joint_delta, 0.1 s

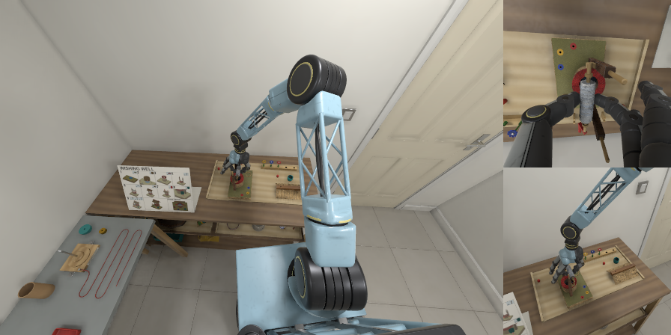R joints 6 48 29 105 -31 31 -39, 692 209 172, 2 11 -99, 18 98 11, 20, tips 0 -23 176, 30 98 175, 0 20 178, -30 95 176. Torso joints 650. Camera 17 196 997, 64 -7 -77, -10 -99 0

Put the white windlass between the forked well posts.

R500505501501498493497485t500511496i500500500m500482493r500501499
